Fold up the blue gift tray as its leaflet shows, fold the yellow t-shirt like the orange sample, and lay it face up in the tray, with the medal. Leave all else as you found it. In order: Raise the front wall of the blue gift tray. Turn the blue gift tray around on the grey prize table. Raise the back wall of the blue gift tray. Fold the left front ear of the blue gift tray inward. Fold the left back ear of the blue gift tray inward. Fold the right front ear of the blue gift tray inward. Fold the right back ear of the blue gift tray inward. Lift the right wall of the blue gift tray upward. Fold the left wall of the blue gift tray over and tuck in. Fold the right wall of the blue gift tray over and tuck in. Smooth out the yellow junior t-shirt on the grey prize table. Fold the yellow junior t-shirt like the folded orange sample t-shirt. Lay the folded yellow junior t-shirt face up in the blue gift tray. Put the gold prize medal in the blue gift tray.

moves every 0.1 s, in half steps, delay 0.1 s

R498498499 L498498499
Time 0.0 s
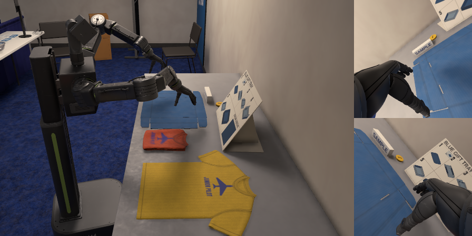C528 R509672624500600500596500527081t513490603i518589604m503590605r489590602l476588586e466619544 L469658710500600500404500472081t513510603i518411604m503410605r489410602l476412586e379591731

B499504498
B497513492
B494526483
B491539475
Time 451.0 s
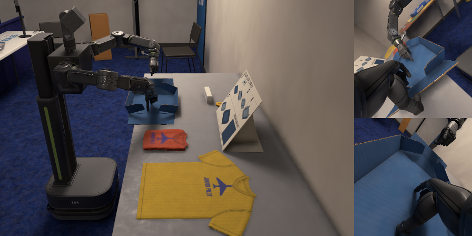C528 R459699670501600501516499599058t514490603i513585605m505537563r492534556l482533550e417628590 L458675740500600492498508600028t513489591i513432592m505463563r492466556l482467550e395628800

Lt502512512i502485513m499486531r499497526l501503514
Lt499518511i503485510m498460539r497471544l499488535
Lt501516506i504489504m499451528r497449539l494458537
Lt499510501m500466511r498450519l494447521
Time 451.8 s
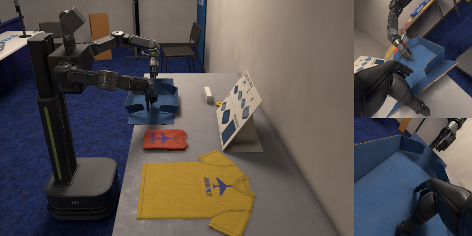C528 R459699670501600501516499599058t514490603i513585605m505537563r492534556l482533550e417628590 L458675740500600492498508600081t513510603i517414605m503411605r490412602l477416588e395628800

Ri500490502
Lr500499500
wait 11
R495500491t500507502i500491500 L501496480503498500500
R492478485502500501500t500513497i500485489 L501492464504496501500
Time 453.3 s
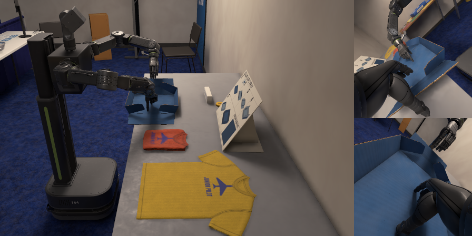C528 R459699670501600501516499599058t514490603i513585605m505537563r492534556l482533550e417628590 L458675740500600492498508600081t513510603i518413605m503410605r490410602l477412586e395628800

R491456482t499518488i500485487 L498488452506496499500
R490438484t499514487i500491488 L495486449506496499500
R485434480500498500500t500506491i500499495 L493486450506496499500
R486436473500494500500t501503497i500502500e476478475 L494488451506494499500
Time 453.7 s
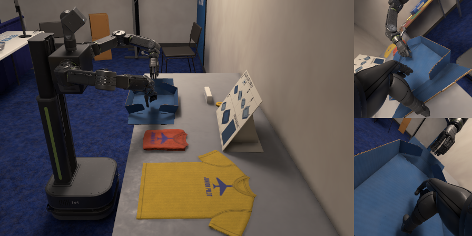C528 R458692667500600502516498599031t512509592i513568592m505537563r492534556l482533550e414624586 L458673732500600495495505600081t513510603i518412605m503410605r490410602l477412586e398625797

R487442466500492500500t500508499i501492498m500500499r500500498l501500499e475480474 L497490451506494499500e523478475
R487444463500492500500t500499500i500498500m500499500r500500499e473484473 L498490449506494499500
R485446462500492500500t500500499m500499500e474484475 L497492451504496501500
R485450459502492501500m500500501r500500501e472494471 L497496451504496501500
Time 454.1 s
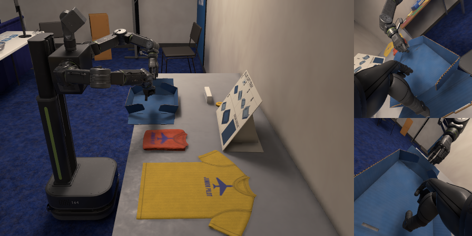C528 R456681662500600501512498599026t513512591i513565591m505536562r492534555l482533550e408621581 L458671724500600499492501600081t513510603i518412605m503410605r490410602l477412586e402621794

R483466452503492503500t500500499l500500501e470502470 L496504452503496500500
R482484443506492502500m500501500 L497508451501494498500
R480496437507494501500 L498512452498494499500
R480500434508494499500 L497510451498494499500
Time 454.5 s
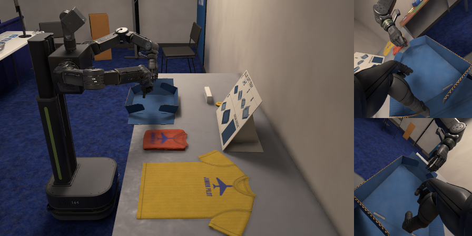C528 R453676653500600504507496600027t513512590i513567591m505537563r492534556l482533550e402623574 L458672715500600501489499599081t513510603i518412605m503410605r490410602l477412586e406620789

R480502434508494499500 L497512453500494500500
R480502434508492499500 L497512453500494500500
R480502434507494501500 L497516456
R481500435507494501500 L496520461498496499500
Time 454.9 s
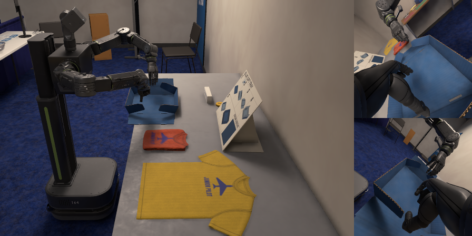C528 R450676643500600509504491600028t513512590i513567591m505537562r492534556l482533550e395626569 L458674708499600501486499599081t513510603i518412605m503410605r490410602l477412586e408620786

R481500435507494501500 L497530469498496499500
R479502438508492499500e460512477 L496538476498494499500e515506482
R475516445511494499500 L498542480
R473530454513496500500 L497544482500496500500
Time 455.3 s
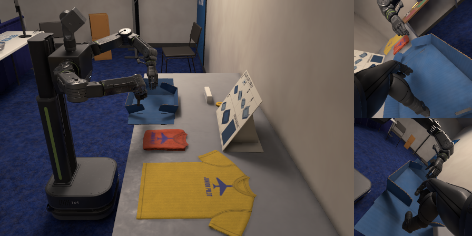C528 R447677630500599515499485599028t513512590i513567591m505537562r492534556l482533550e385630562 L458680701500600500483500598081t513510603i518412605m503410605r490410602l477412586e412620782

R471544463514500502500 L499546486500496500500
R470550467517500501500 L499546492
R469552472517500501500 L498548499
R469552472518500500500 L497548500
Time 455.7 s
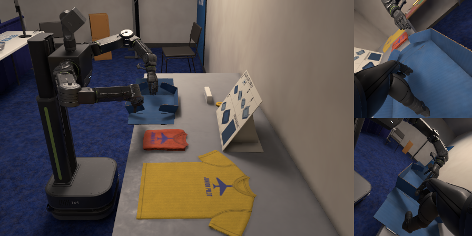C528 R443683624500597522498478597028t513512590i513567591m505537562r492534556l482533550e380633560 L458687699499600500481500598081t513510603i518412605m503410605r490410602l477412586e414623780

R469552472518500500500 L496548502e508522494
R471550473517500501500 L499546502e509516489
R477536481 L499532502e506510492
Le503506497
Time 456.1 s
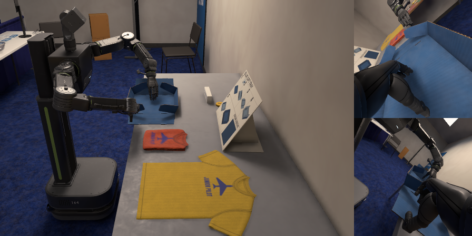C528 R438692619499594533499467594028t513512590i513567591m505537562r492534556l482533550e375637558 L458695699499600500481500598081t513510603i518412605m503410605r490410602l477412586e415626779

R496504499501500498500
hold
hold
hold
